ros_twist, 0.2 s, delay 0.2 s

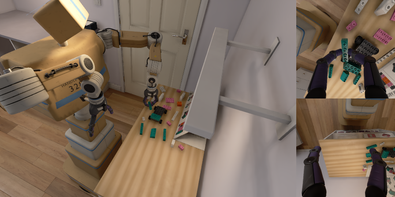R 283 -122 1043, 0 0 -100, 0 100 0, 126, tips 0 -74 146, 0 74 147. L 359 257 852, 0 0 -100, 79 61 0, 9, tips 0 12 145, 0 -14 146. Base. Camera 660 -455 1660, -29 65 -70, 89 45 5

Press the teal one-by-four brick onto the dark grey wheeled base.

right_twist: {linear: {x: 0.000, y: 0.000, z: 0.000}, angular: {x: 0.00, y: 0.00, z: 0.00}}
right_gripper: {position: 0.126}
right_thumb: {thumb_x: 0.000, thumb_y: 0.000, thumb_z: 0.000}
right_index: {index_x: 0.000, index_y: 0.000, index_z: 0.000}
left_twist: {linear: {x: 0.049, y: 0.034, z: 0.014}, angular: {x: 0.02, y: -0.03, z: 0.73}}
left_gripper: {position: 0.000}
left_thumb: {thumb_x: 0.000, thumb_y: 0.000, thumb_z: 0.000}
left_index: {index_x: 0.000, index_y: 0.000, index_z: 0.000}
cmd_vel: {linear: {x: 0.000, y: 0.000}, angular: {z: 0.00}}
